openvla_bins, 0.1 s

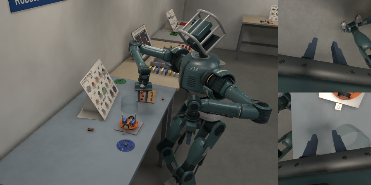R 23 49 1690, -4 91 42, -99 2 -12, 38. L 245 232 1266, -3 88 48, 20 -47 86, 37. Base. Camera 1819, 4 -88 -48

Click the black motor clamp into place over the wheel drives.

120 120 143 127 135 131 88 128 128 128 128 128 128 86 128 128 128
